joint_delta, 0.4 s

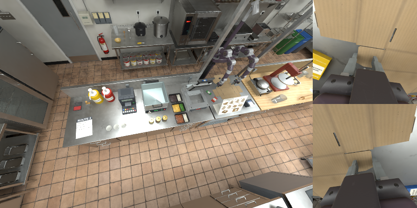R joints -7 63 33 69 14 18 -7, 449 -126 15, -5 7 -100, 1 -100 -7, 44. L joints 6 69 20 80 13 14 -19, 446 220 15, -4 -6 -100, 1 -100 6, 45. Torso joints 947. Base. Camera 1306 -1551 1540, -41 14 -90, 21 98 6

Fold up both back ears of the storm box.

R542442573570550464409498 L457449572563593464441497 B500500500
